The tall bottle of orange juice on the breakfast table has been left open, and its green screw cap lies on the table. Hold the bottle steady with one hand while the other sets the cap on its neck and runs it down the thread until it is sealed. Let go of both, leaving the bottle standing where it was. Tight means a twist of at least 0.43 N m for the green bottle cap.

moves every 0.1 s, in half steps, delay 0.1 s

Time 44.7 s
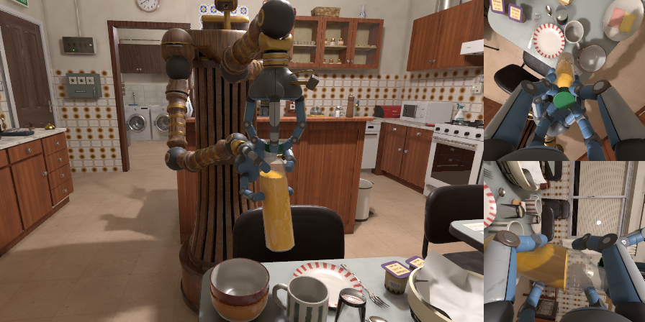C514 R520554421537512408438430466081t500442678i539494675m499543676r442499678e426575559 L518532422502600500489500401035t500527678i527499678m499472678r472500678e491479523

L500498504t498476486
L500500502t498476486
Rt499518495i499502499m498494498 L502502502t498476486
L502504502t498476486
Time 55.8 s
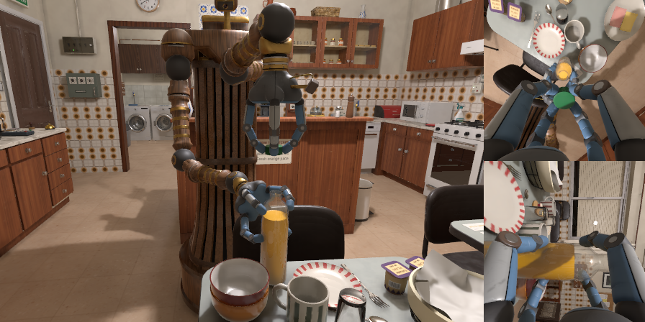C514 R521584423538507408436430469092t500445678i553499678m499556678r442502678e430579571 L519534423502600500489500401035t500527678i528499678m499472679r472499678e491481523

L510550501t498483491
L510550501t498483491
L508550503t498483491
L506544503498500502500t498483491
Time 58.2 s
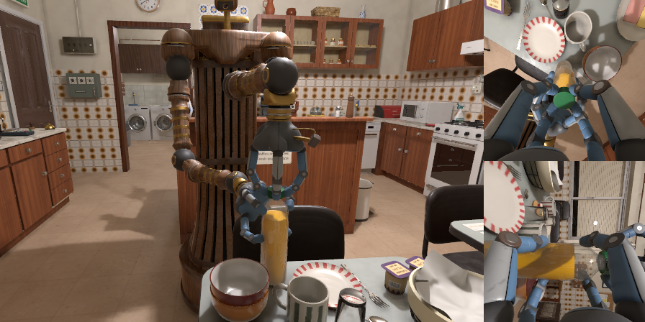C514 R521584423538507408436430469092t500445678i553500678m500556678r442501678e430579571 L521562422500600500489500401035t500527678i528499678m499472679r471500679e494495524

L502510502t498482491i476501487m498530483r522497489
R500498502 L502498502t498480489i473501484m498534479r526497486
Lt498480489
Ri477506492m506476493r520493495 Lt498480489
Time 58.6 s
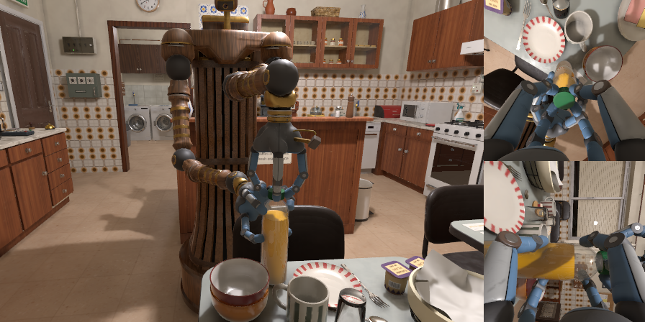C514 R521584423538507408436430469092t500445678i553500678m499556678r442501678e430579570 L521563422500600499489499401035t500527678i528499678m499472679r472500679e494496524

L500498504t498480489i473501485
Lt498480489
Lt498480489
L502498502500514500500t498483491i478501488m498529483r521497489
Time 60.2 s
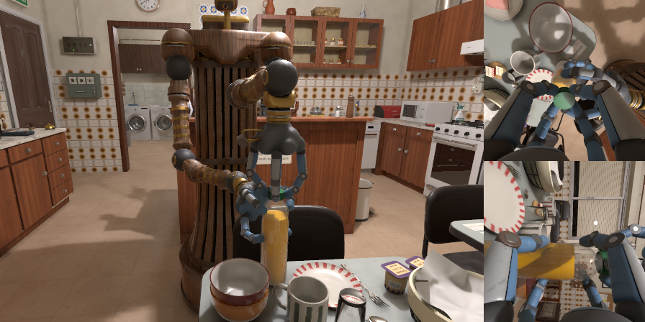C514 R521584423537507408436429469092t500445678i553500678m500555678r442501678e430579571 L521563422500600500403500526035t500526678i527499678m499472678r472500678e497503524

L502500504500600500500t498477486i469502481
L502500504500598502500t498477486
L502500504500598502500t498477487e517506494
L502500502500598500500t498477487r530496483
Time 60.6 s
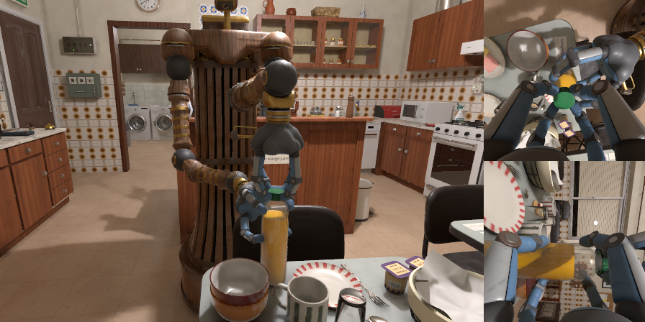C514 R521584423537507408436429469092t500445678i553500678m500555678r442501678e430579571 L520563422500600500447500585035t500526678i527499678m499472678r472500678e499506524

Ri475507492m508476493r519493495 L502500504500598500500t498477487
L504498504500598500500t498477487
L504498502500598500500t498477487
L502500502500598500500t498477487e519504494
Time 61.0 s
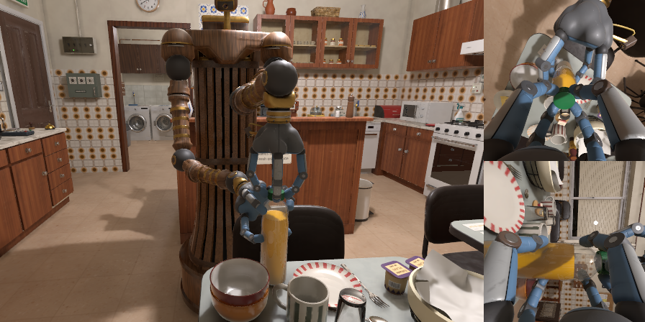C514 R521584423537507408436429469092t500445678i553500678m500555678r442501678e430579571 L521563422500600500518500598035t500526678i527499678m499472679r472500678e501509525

L502500504500598502500t498477487
L502498504500598502500t497477487
L504498502500600500500t497477487
L502500502500592500500t497477487i469503482e521502492
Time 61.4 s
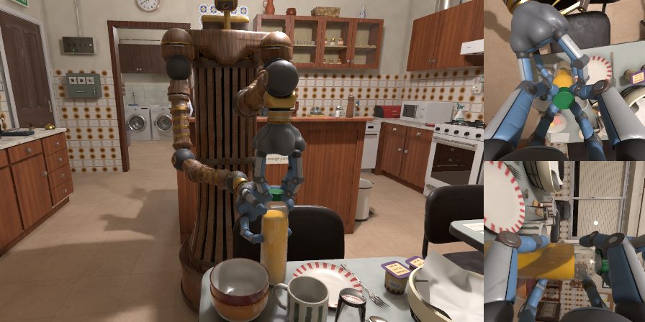C514 R521584423537507408436429469092t500445678i553500678m500555678r442501678e430579571 L521563422500600499580500560035t500526678i527499678m499472679r472500678e503512525

L502498502500574500500t497477487
L502498502500556500500t497478488i471503483m500535478r528495485
L502498502500540500500t497478488r526493486
Ri474508491r518493496 L502498502500530500500t497477487i470505482m503537477r527492486
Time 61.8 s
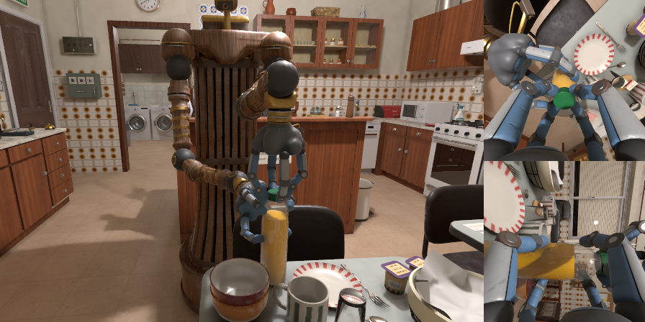C514 R521584423537507407436430469092t500445678i553500678m500555678r442500678e430579571 L521563422500600499600500507035t500526678i527498678m496472678r471501679e506514524

L502500502500524500500t497477487r529491484
L500500502500522500500t497477487m506537477r530491483
L500500502502520500500t497477487i471507483m507537477r529490484
L500500500502522500500t497477487m508537477r529489484
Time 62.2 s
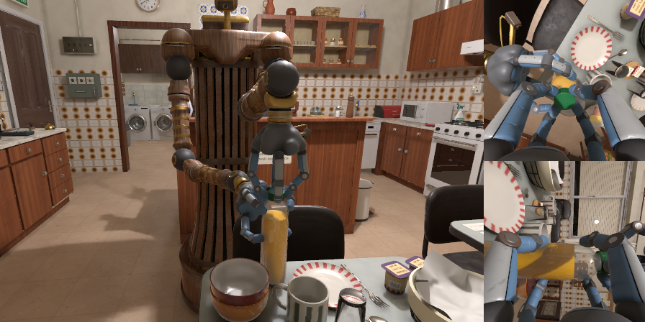C514 R521584423536508407436430469092t500445678i553500678m500555678r442500678e430579570 L521563422500600499599500489035t500526678i525496677m494472678r470502679e507515525

L500500500500522500500t497477487i471508483m509537477
L502500502500520500500t496477487i471509483r531488483e505492494
L502500502500516500500t496477487i472510482m510537476r532488482
L500500502500512500500t496477487m511537476r531487482
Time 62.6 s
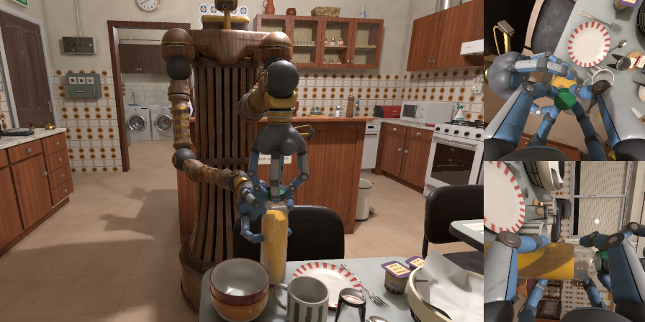C514 R521584423536508407436430469092t500445678i553500678m500555678r443500678e430579570 L521563422500600500597500476034t500526678i525496677m493472678r470502679e507515524

Ri473507490m509476493r517493496 L500500502500510500500t496477487i471511482
L500500502502510500500t496477487m512537476
L500500502502512500500t496477487r531486482
L500500502500512500500t496477487i471512482
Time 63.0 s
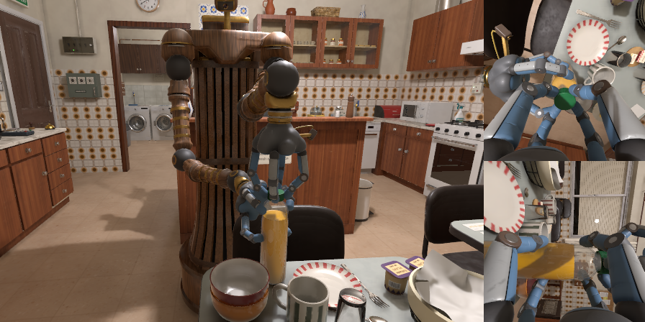C514 R521584423535508407436430470092t500445678i553500678m500555678r443500677e430579570 L521563422500600500596500471034t500526678i525496677m493472678r470502679e507515524

L502500502500512500500t496477487m513537477r532485482
L502500502500512500500t496477487m513537476r532485481
Ri474507490r516493497 L500500502500512500500t496477487i471513482
L500498502500512500500t496477487m514537476r532485481
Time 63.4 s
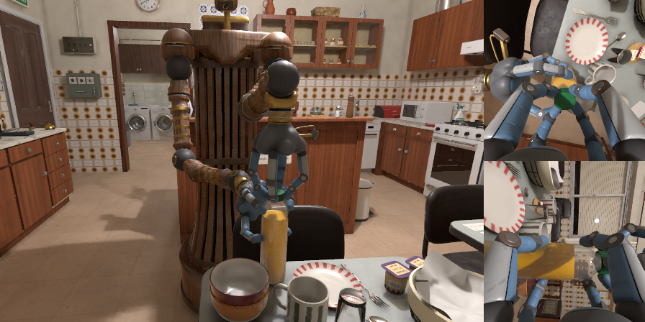C514 R521584423535508407435430470091t500445678i553500678m500555678r443500677e430579570 L521563422500600499594500466035t500526678i525496677m494472678r470501679e508515524

L500498500502512500500t496477487i471513481r532484481
L500500500502510500500t496477487
L502500502500510500500t496477487i470513481m514537476
L502500504500512500500t496477487
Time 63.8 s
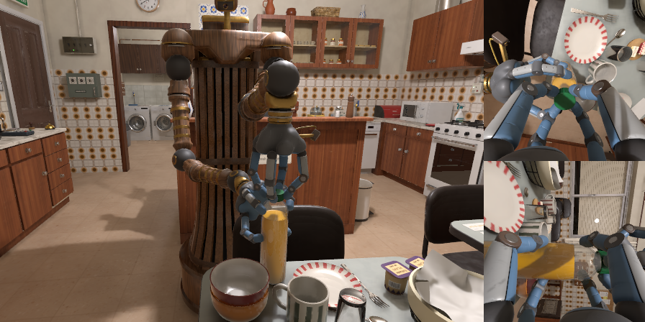C514 R520584423535508407435430470092t500444678i553500678m500555678r443500677e431579570 L521563422500600500592500462035t500526678i525497677m494472678r470501679e508515524

L500500502500514500500t496477487i470514481m515537476
L500498502500514500500t496477487
R500498502500500500500 L500498502500500500500t496477487m516537476
Rm510478494r514494498 Lt496477487i470515481r532483480
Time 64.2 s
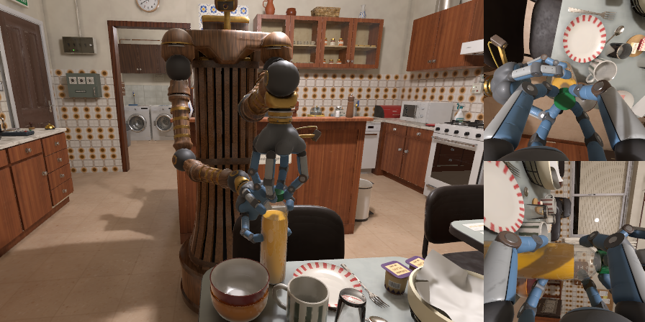C514 R520584423535508407435430470091t500444678i553500678m500555677r443500677e431579571 L521563422500600499590500457035t500526678i525497677m494472678r470501679e508516524

L502498502t496477487m516537476
Lt496477487
Lt496477487
Lt497478487i470511481m513537476r531487481
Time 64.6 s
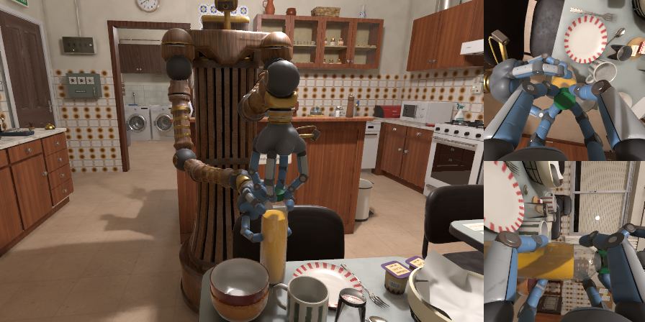C514 R520584423532508406435430471091t500444678i553499678m500554677r443500677e431579571 L521563422499600500592500461035t500526678i525498678m496471678r470500679e508515524

Lt498489495i485504493m504518491r515496493
Lt500501500i499500500m500501500r501500500
Li501501500m501499500r499499500
Lt500502500i502502500m502499500r499498500
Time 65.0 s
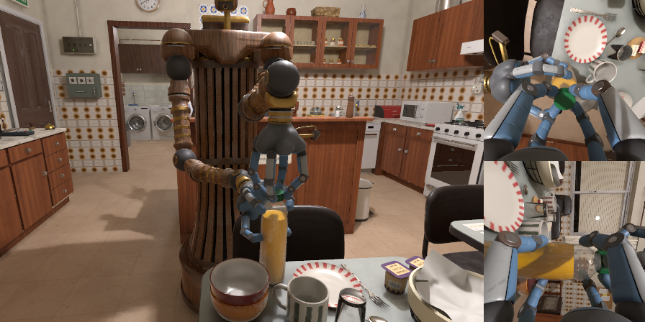C514 R520584423533508406435430471091t500444678i553499678m500555678r442500678e431579571 L521563422499600500592500461036t500527678i526496678m493471679r469502679e508515524

Lt500502499i502502499m502499499r499498499
Ri476509491r515492496 Lt500503499i502502499m502498499r497499499
Lt500508500i509502500m505493500r493499500
Li508502501m506492500r495500500
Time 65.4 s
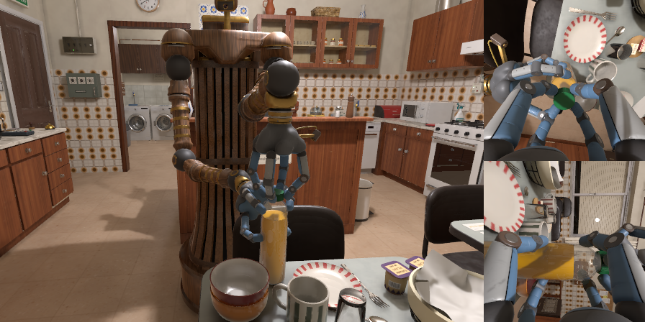C514 R520584423534508406435430470091t500445678i553499678m500555678r442500678e431579571 L521563422500600500591500459042t500530678i529498678m494468678r467500679e508515524

Lm505495500
Lm502499500
L502486504t500507500i507501500m500495500r494500500
L502464504t500512500i512501500m500490500r489500500
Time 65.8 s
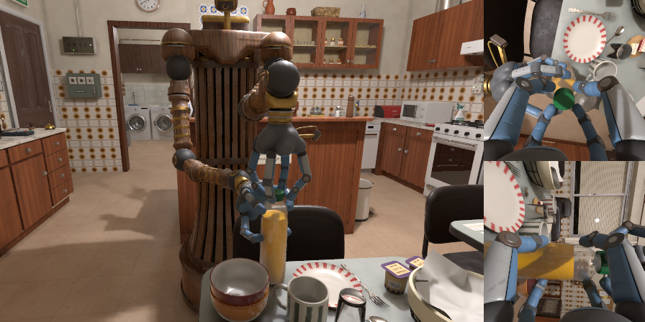C514 R520584423535508407435430470091t500445678i553499678m500555678r442500678e431579571 L521563422500600500591500459055t500537678i536499678m500462678r463500679e508515524

L507438509t500512500i512500500m500489500r489500500
L514418518
L525414531494500501500e488492501
L535416544486500502500e462504516
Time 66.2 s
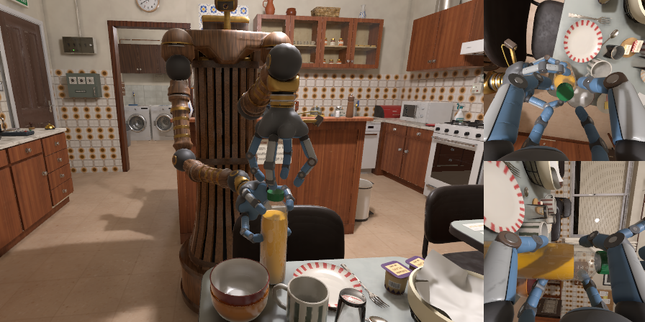C514 R520584423535508407435430470091t500445678i553499678m500555678r442500678e431579571 L523551424500600499591500459078t500549678i548500678m500452679r452500679e507513523

L540432553480500502500r499500500e449514524
L542452555475500503500e456532533
L544464555472500503500e470544535
L550468558468500502500e465542538
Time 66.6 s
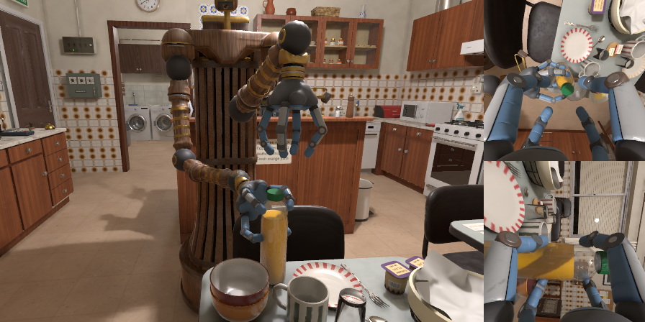C514 R520584423535508407435430470091t500444678i553499678m500555678r442500678e431579571 L531537434497599484591496459080t500550678i549500679m500450679r450500679e497518529

L555474567465498504500e463542542
L560480573463498504500e477552544
L565484580459500503500e493564547
Ri476510491r514491497 L566490578459500503500e503564547
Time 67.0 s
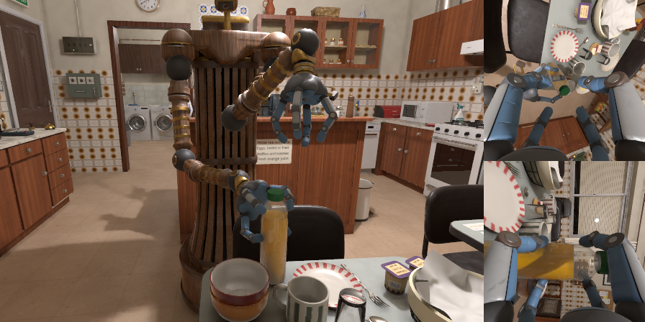C514 R520584423535508407435430470091t500444678i553499678m500555678r442500678e431580571 L542530447494590457592488462080t500550678i550500679m500450679r450500679e490528539

L559496569465500504500e517566542
L548498558472500503500e522556535
L537500544477498503500
L523500529486500502500
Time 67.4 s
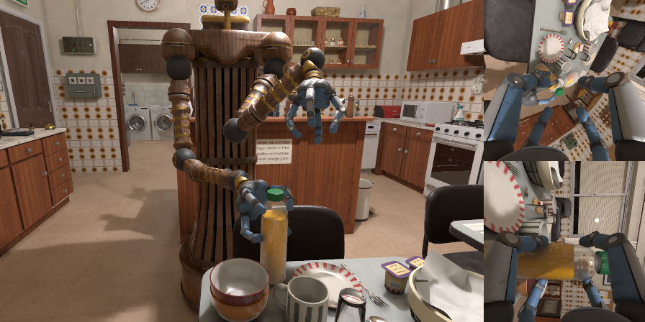C514 R520584423535508407435430470091t500445678i552500678m500555678r442500678e431579571 L554528461492575434592480466080t500550678i550500679m500450679r450500679e492542549

L509500513
L502500504500500500500
hold
hold
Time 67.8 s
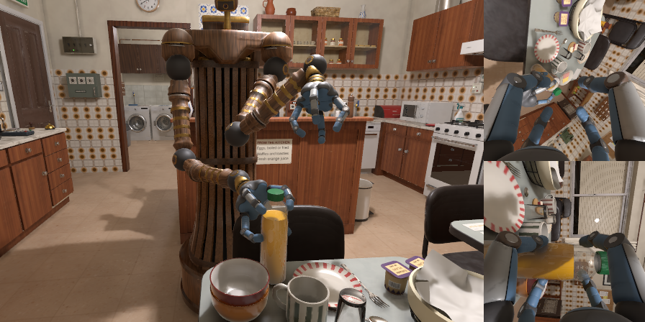C514 R521584423535508407435430470091t500445678i552500678m499555678r442500678e431579571 L557528464491571430592479467080t500550678i550500679m500450679r450500679e493545551

hold
hold
L498498498
hold
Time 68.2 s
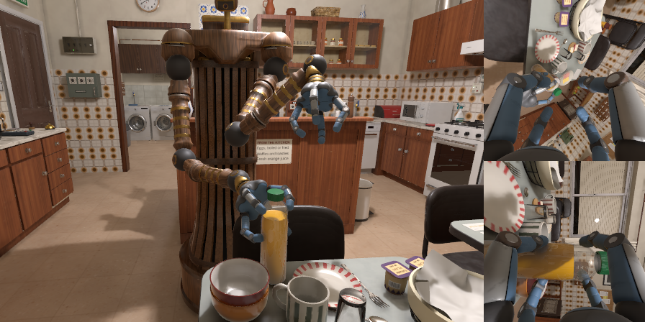C514 R521584423535508407435430470091t500445678i552500678m499555678r442500678e431579571 L557528464491571430592479467080t500550678i550500679m500450679r450500679e493545551

hold
hold
R500486500
R500470500 L498500502
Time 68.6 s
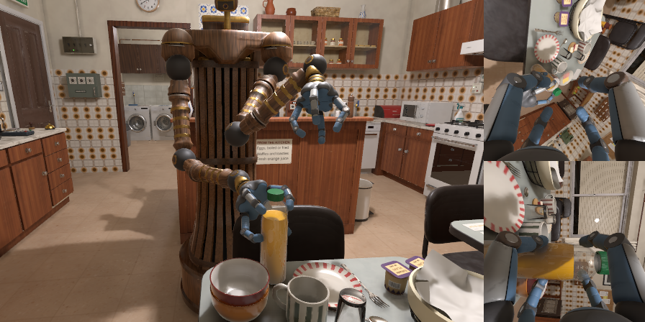C514 R521584423535508407435430470091t500445678i552500678m499555678r442500678e431579571 L557528463491571430592479467080t500550678i550500679m500450679r450500679e493545551

R500452502t501515495i475510491r515493496
R500438504
R500426504
R500420502t501515496i478510492
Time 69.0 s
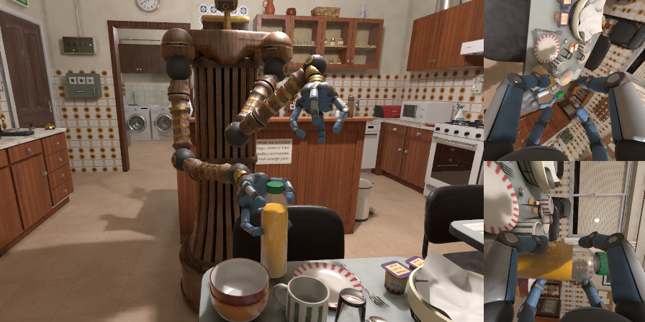C514 R520577423535508407435430470090t500445678i551500677m497554678r440498678e430579570 L557529463491571430592479467080t500550678i550500679m500450679r450500679e493545551

R500414496
R497412488
R497422470e492476443
R496440447i478509492m513478493r517495496
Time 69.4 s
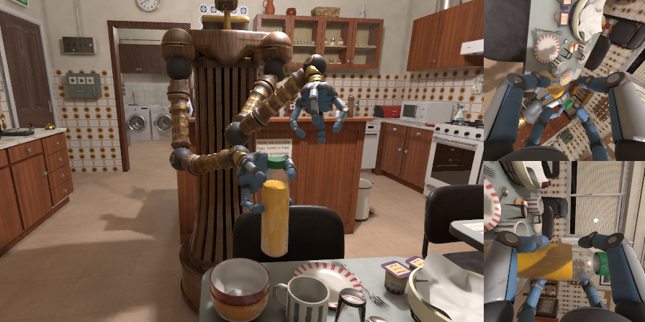C514 R520562422535508407435430470090t500445677i550499677m497554678r440499678e429577564 L557528463491571430592479467080t500550678i550500679m500450679r450500679e493545551

R492464427
R491482418
R491492416
R489494416
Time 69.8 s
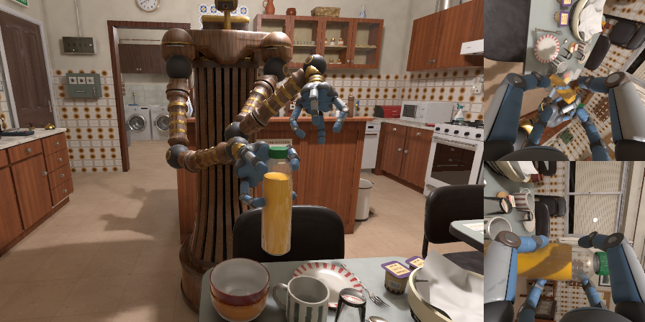C514 R519552407535508407435430470090t500445678i550499677m497554678r440499678e429570550 L557529463491571430592479467080t500550678i550500679m500450679r450500679e493545551

R491498416e510450433
R491498418e512446433
R490500424t500514496r518496496e517448440
R491502433e522452448
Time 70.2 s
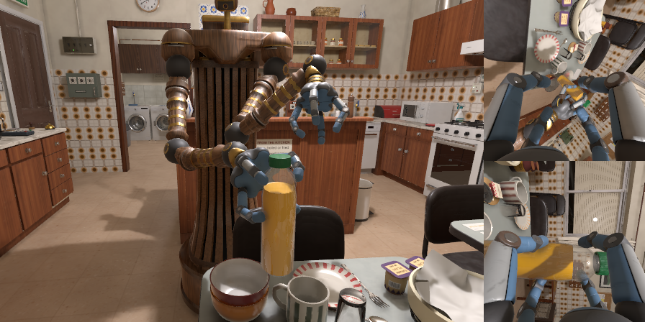C514 R518552387535508407435430470090t500445678i550499677m497554678r440499678e431560537 L557528463491571430592479467080t500550678i550500679m500450679r450500679e493545551

R494502443e525456457
R495500453e524458462
R498502468e523466472
R497502477e520474480
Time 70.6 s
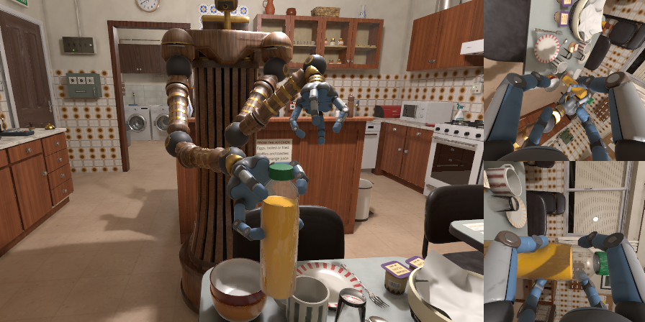C514 R517554375535508407435430470090t500445677i550499677m497554678r440499678e436551528 L557529463491571430592479467080t500550678i550500679m500450679r450500679e493545551

R499500490e514482485
R498496498
hold
R498494504
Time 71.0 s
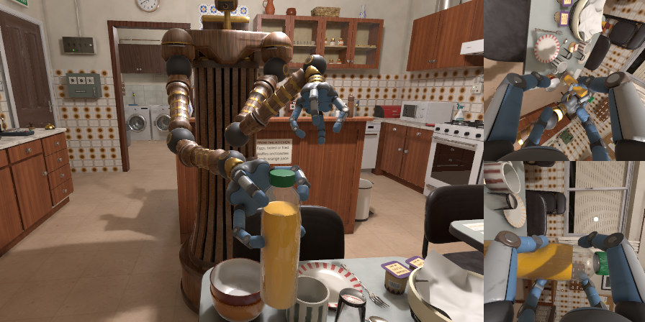C514 R516555370535508407435430470090t500445677i550499677m497554678r440499678e438548526 L557529463491571430592479467080t500550678i550500679m500450679r450500679e493546551

Ri478511492m514478492r519496495
hold
hold
Ri480511493m514479493
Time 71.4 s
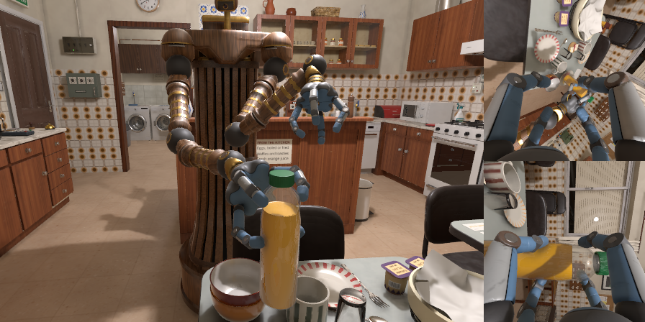C514 R516555370535508407435430470090t500445677i550499677m497554678r440499678e438548526 L557528463491571430592479467080t500550678i550500679m500450679r450500679e493545551

hold
R498490504
hold
hold
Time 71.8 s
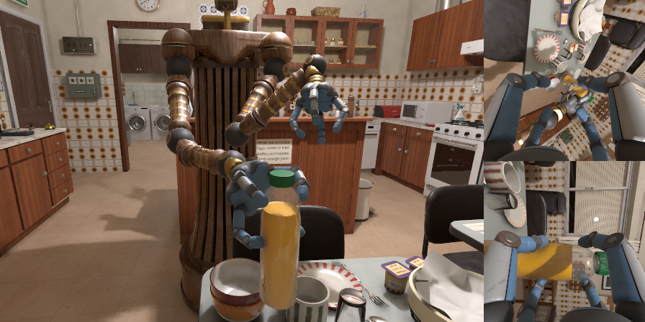C514 R516555370535508407435430470090t500445677i551499677m497554678r440499678e437548526 L557529463491571430592479467080t500550678i550500679m500450679r450500679e493545551

hold
hold
Re516496502
Re525500507
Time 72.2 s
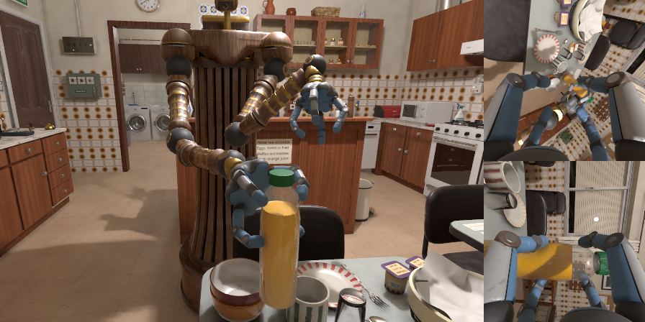C514 R516555370535508407435430470090t500445677i551499677m497554678r440499678e437548526 L557529463491571430592479467080t500550678i550500679m500450679r450500679e493545551

Rm514478493r520497495
Re525502507
Re531502508
hold
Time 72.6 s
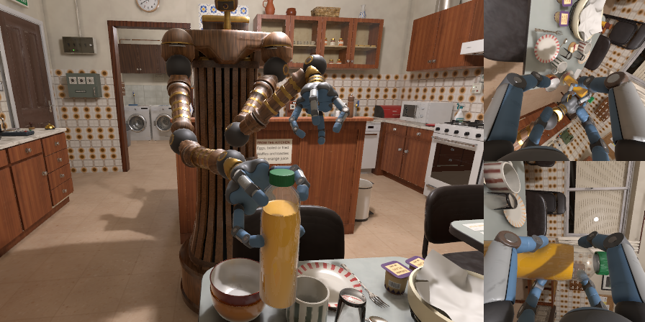C514 R516555370535508407435430470090t500445677i551499677m497554678r440499678e441550528 L557529463491571430592479467080t500550678i550500679m500450679r450500679e493546551

Re526496505
R500504504
R499520506
R498534504i480512494m514479494
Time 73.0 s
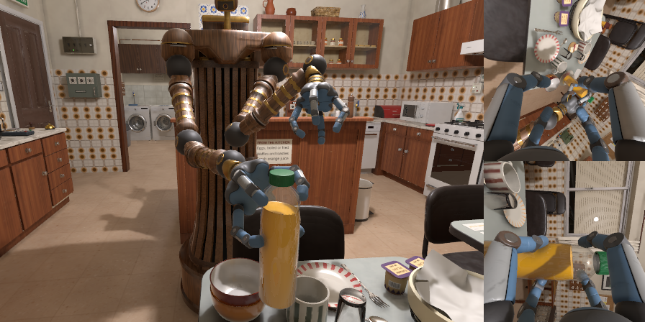C514 R516555370535508407435430470090t500445677i551499677m498554678r441499678e445551530 L557528463491571430592479467080t500550678i550500679m500450679r450500679e493545551

R498540502
R500546504t500513497i479512493m514478493
R498546504i477512492m513477492
R500544504
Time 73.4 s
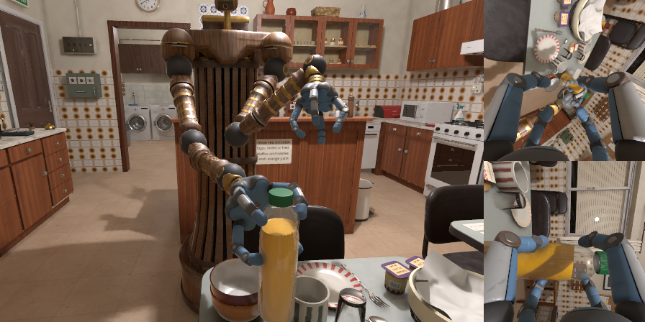C514 R516565370535508407435430470090t500445677i551499677m498554678r441500678e449551532 L557529463491571430592479467080t500550678i550500679m500450679r450500679e493545551

R500540504i479512493m513477493r520496495
R499534506m513478493
R497526506
R498518504
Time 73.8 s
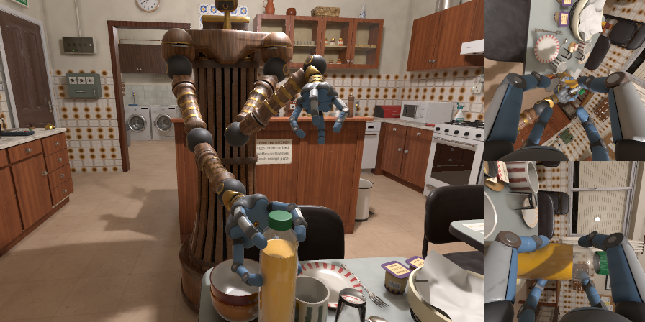C514 R516576370535508407435430470090t500445678i551499677m498554678r441500678e456549532 L557529463491571430592479467080t500550678i550500679m500450679r450500679e493545551

R498512504
R499504506
hold
R496492504i479513493
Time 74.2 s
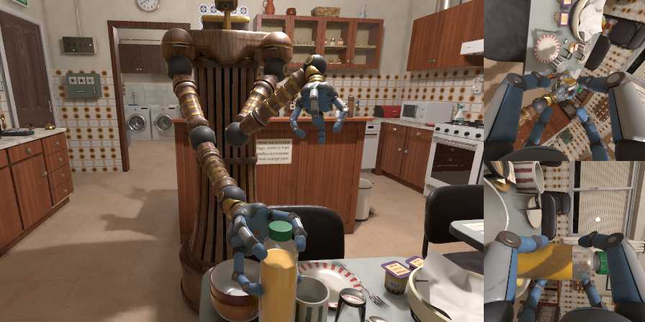C514 R516581370535508407435430470090t500445678i551499677m498554678r441500678e458547532 L557529463491571430592479467080t500550678i550500679m500450679r450500679e493546551

hold
hold
R498496504
R498500504
